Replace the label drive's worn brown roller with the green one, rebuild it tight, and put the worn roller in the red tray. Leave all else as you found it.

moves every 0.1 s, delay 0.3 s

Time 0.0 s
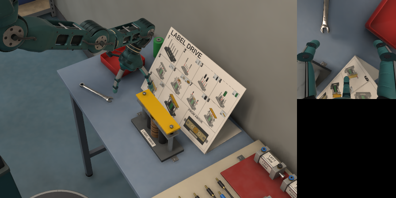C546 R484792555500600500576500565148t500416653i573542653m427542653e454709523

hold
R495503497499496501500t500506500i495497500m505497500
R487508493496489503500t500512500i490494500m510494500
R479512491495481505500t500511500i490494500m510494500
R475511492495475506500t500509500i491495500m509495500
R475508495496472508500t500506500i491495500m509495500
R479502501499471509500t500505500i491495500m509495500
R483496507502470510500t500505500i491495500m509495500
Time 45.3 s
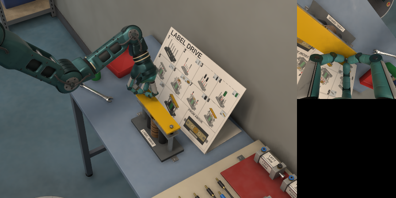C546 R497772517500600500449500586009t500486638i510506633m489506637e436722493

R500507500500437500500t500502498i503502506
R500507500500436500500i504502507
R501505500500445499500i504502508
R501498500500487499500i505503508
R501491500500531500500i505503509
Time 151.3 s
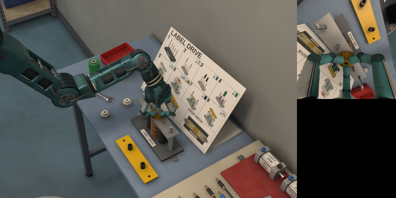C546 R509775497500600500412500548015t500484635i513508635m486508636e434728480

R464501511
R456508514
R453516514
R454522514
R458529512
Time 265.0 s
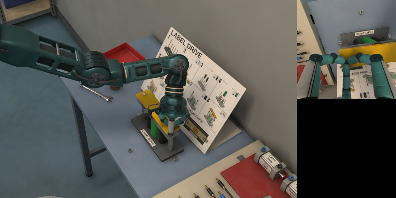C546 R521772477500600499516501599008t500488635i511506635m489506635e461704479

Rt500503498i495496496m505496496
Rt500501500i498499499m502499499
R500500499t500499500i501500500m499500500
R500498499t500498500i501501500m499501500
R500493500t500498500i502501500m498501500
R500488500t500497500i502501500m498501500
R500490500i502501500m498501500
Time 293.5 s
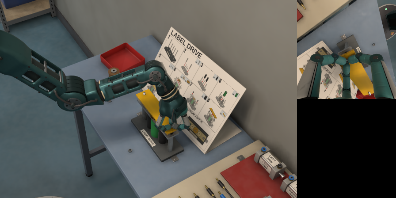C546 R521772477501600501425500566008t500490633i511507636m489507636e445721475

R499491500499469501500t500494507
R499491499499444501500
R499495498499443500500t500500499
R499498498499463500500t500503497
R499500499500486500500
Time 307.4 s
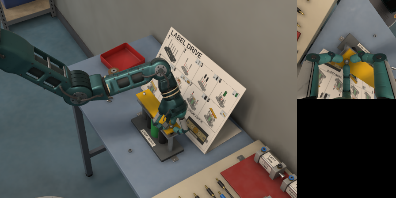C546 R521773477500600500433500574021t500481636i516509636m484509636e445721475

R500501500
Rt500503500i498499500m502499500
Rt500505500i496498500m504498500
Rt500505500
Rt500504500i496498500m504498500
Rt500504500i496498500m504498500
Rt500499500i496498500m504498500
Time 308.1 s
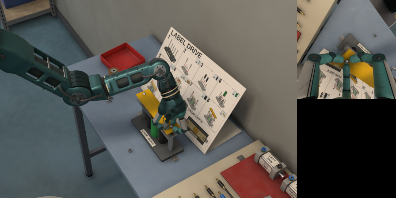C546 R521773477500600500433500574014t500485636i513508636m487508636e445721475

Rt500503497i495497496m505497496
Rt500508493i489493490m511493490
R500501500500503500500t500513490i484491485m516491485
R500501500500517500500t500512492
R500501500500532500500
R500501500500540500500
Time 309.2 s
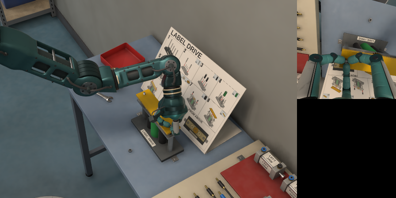C546 R521773477500600500494500600009t500487636i511506635m489506636e456710479

hold
hold
R500500500t500505496i492495494m509495494
R500499500t500499500i499500500m501500500
Ri501500500m499500500
R500498500t500498500i502501500m498501500
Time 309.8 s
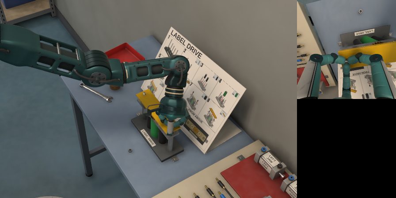C546 R521773477500600500517500599008t500488635i511506635m489506635e461704479

R500493500t500498500i502501500m498501500
R500489500t500497500i503502500m497501500
R501491500t500497500
Rt500497501
Ri501501501
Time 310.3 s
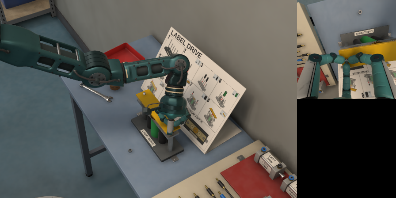C546 R521770477500600500517500599013t500485635i513507636m487508636e460705479

R500500500
Rm499500501
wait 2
R496489500500496500500t500497500i503502500m497502500
R491479501500491500500
R481481502500486500500t500498500
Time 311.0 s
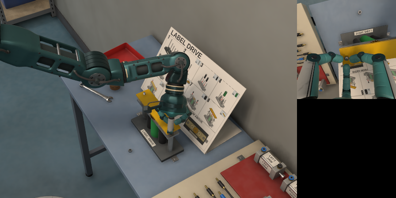C546 R521769477500600500517500599018t500482636i515509636m485509637e460705479

R473489502500483500500
R465500501500481501500
R463509501499480501500
R465515501499480500500
R471518502500481500500
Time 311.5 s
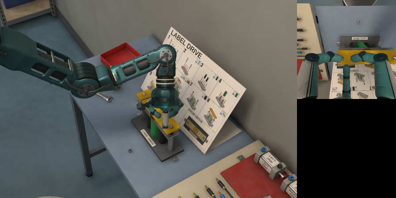C546 R511763478500600500492500600024t500480636i518510636m482510637e447719478

R475520502500481501500
R478521501500481501500
R480523501500481500500
R482525501500481500500
R483527501500481500500
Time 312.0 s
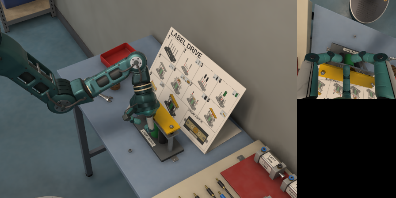C546 R495772479500600500458500591025t500480636i518510636m482510637e428732474

R485528501501481500500
R487530501501481500500
R489533500500481499500
R491536500500481499500
R493536500500483500500
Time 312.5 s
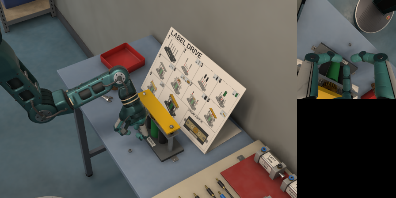C546 R487786479499600500429500570025t500480636i518510636m482510637e413737470

R496530500500487500500
R498522500501491499500
R499512500
R499504500500499500500
R500500500
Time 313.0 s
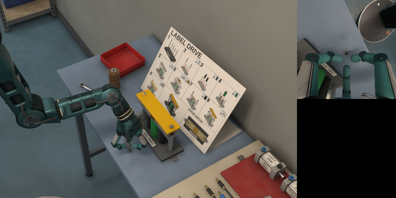C546 R484802479500600500413500549025t500480636i518510636m482510637e406739467

hold
hold
R500508500
R500516499
R500518499
R501515499
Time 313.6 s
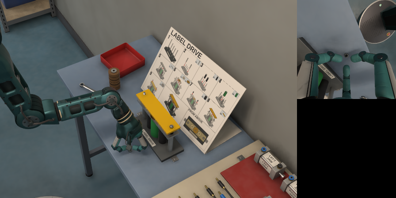C546 R484804479500600500412500548025t500480636i518510636m482510637e406739467

R500509500
hold
hold
hold
R500501500
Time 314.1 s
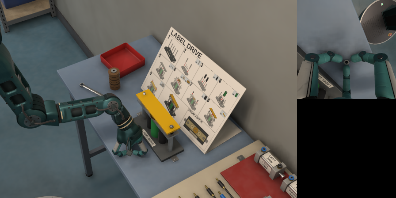C546 R484811479500600500412500548024t500480636i518510636m482510636e407739467

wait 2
Rt500505500i496498500m504498500
hold
Rt500505500i496498500
Rt500504500i496498500m504498500
Ri496498501m504498501
Rt500503501i496498501
Rt500504500i499499500m500500501
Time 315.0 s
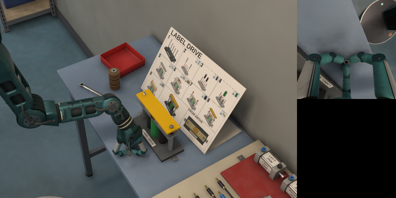C546 R484811479500600500412500548015t500485636i514508636m486508636e407739467

Rt500501499i498499498m502499498
Rt500503497i495497495m506497495
Rt500504495i492495493m509495493
R500494500t500504496i492496494
R500481500500499500500t500504497i493496495m507496495
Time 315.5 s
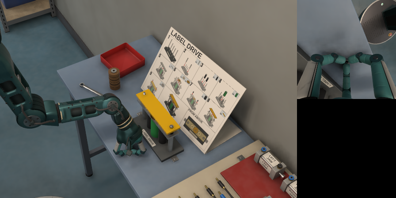C546 R484811479500600500412500548010t500488636i512507636m488507636e407739467

R501465502500495500500
R502453505500490500500
R503448511500485500500
R506449516500483500500
R508452521500481500500
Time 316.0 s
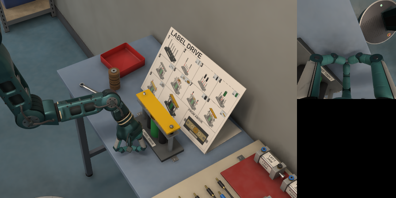C546 R484801479500600500410500544008t500488635i511506635m489506635e405739466

R509457525500481501500
R511461529500481501500
R512465532500481501500
R514469538501481500500
R515474543501481500500
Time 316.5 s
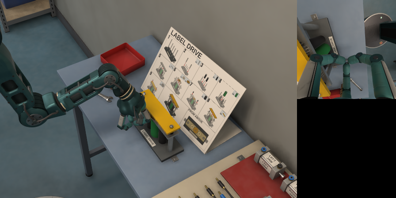C546 R488776489500600500401500513008t500488635i511506635m489506635e412738470

R515485544500483500500
R514499541500485501500
R511511531501489500500
R507517517501493500500
R502515506501496500500
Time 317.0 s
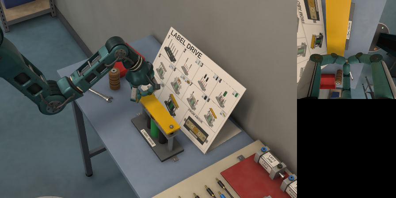C546 R495763510500600499402500480008t500488635i511506635m489506635e425732480

R500507501
hold
hold
hold
hold
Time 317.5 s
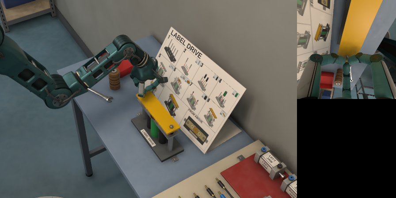C546 R497769517500600500405500470008t500488635i511506635m489506635e426731481

R500501500
R500502499
R500503500
R500503500
R500503500
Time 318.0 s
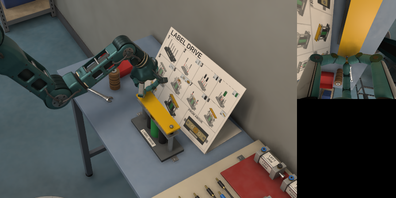C546 R497769517500600500405500470008t500488635i511506635m489506635e426731481

hold
R500502500
hold
R500502500
R500502500
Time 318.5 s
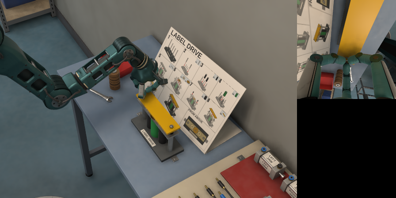C546 R497771517500600500405500470008t500488635i511506635m489506635e425732481

R500503500
R500503500t500503498m507496495
Ri492496495
hold
hold
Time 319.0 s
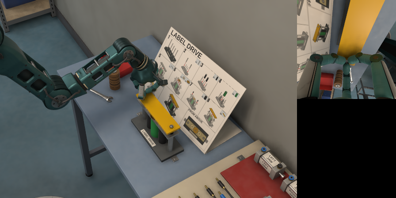C546 R497772517500600500405500470008t500488635i511506635m489506635e425732480

R500502500500517500500
R500503500500534500500
R500503500499542500500
R500502500499543500500
R500502500500543500500
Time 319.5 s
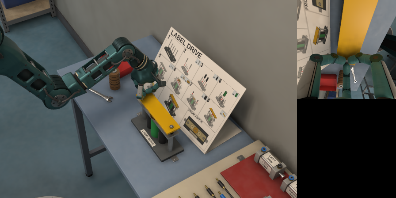C546 R497772517500600501400500493008t500488635i511506635m489506635e425731482

R500502500500543500500
R500502500499543501500
R500502500499543501500
R500502500500543500500
R500502500500541500500
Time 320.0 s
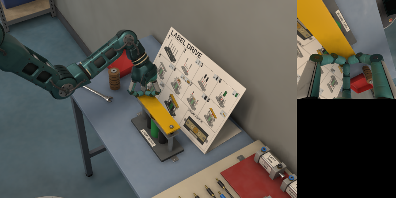C546 R497772517500600500423500564008t500488635i511506635m489506635e431726490

R501502500499526501500
R501502500499510501500
hold
hold
Rt500502500i496498498m504498498
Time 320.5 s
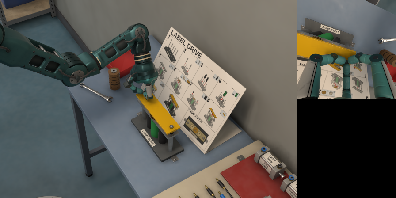C546 R497772517500600500467500594008t500488635i511506635m489506635e438719495

R501501500t500499500i499500500m501500500
Ri501500500m499500500
R500499500t500498500i502501500m498501500
R500493500t500498500i502501500m498501500
R500487501t500498500i502501500m498501500
R500489501t500497500
Rt500497501m498501501
Ri501501501
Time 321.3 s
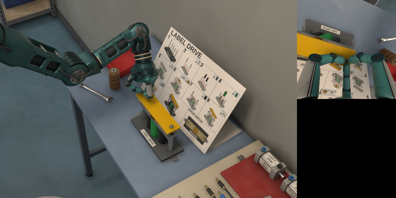C546 R497769517500600500467500594013t500485635i513508636m487507635e438719495

Rt500499501
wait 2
R500500500500483500500t500502500i499499500m501499500
R500500500500465500500t500504498i495497497m504498497
R499500499500457500500t500502500i498499500m501499500
R499500499500457500500t500502499i497498498m503499499
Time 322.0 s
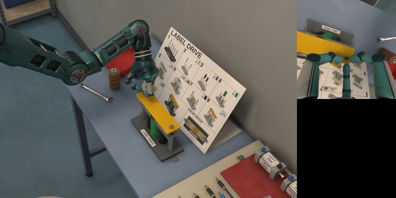C546 R498768517500600500465500594018t500483636i515509636m485508636e438720495

R500500499500456500500t500506497i492496495m508495495
R501500500500459499500t500500501i500500501m500500501
R501500500501474499500t500503499i495497498m504497498
Rt500498503i503502504m497502504
Rt500502499i498499499m502499499
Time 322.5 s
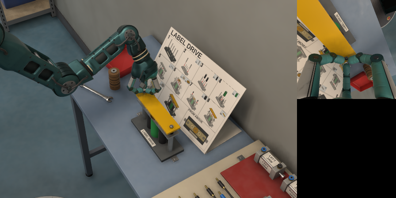C546 R497768517500600499409500542004t500488634i508505633m491505633e429728487

Rt500499502i503502503m498501503
R499502500500496500500i502501501
R499509500500475500500m498501502
R499515500500461500500
R500512499500491500500
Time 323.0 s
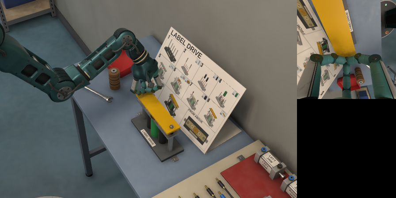C546 R498768517500600500404500528006t500488636i509505635m491505635e428729486

R500507499500533500500i502501503
R500506501500557501500
R501506501500562501500i504502505
R501506501499563501500i504503506
R501504501499555500500i505503507
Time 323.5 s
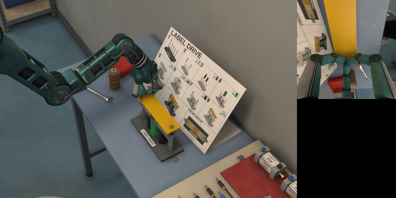C546 R497771517500600500404500528007t500487637i508505633m488507637e428728487

R501497501499513500500i505503508
R500490501499468500500
R499491500499444500500i505503506
R499497499500439500500i502501501
R499508499500438500500i498499497
